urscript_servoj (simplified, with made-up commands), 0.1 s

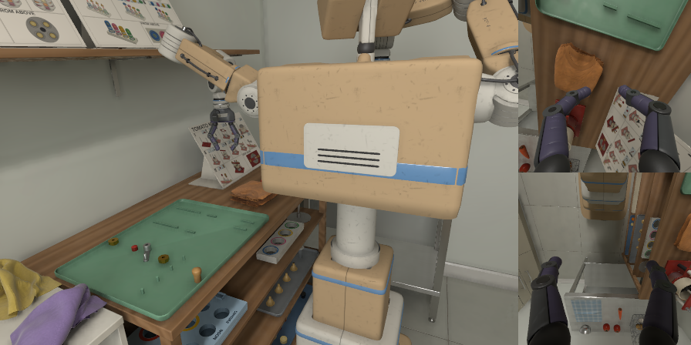R joints 141 -10 -100 90 -68 49 106, 283 14 329, 0 0 -100, 0 100 0, 126, tips 0 -74 146, 0 74 147. L joints 15 122 -24 119 -68 24 41, 214 541 216, -1 0 -100, -32 95 0, 41, tips 0 29 146, 0 -29 146. Torso joints 544. Base. Camera -768 -146 518, 83 46 -33, 47 -88 -5
right: servoj([2.4553, -0.1808, -1.7478, 1.5713, -1.1797, 0.8529, 1.8499])
right: rq_move(0)
right: set_thumb([0.000, -0.074, 0.146])
right: set_index([0.000, 0.074, 0.147])
left: servoj([0.2570, 2.1372, -0.4137, 2.0796, -1.1879, 0.4175, 0.7232])
left: rq_move(171)
left: set_thumb([0.000, 0.029, 0.146])
left: set_index([0.000, -0.029, 0.146])
set_torso([0.544])
set_base([0.000, 0.000, 0.0000])

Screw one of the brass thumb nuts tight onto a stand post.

right: servoj([2.4529, -0.1813, -1.7488, 1.5725, -1.1790, 0.8497, 1.8510])
left: servoj([0.4794, 2.1724, -0.7427, 2.1054, -1.1386, 0.3585, 0.7794])
left: rq_move(172)
left: set_index([0.000, -0.028, 0.146])
set_torso([0.545])
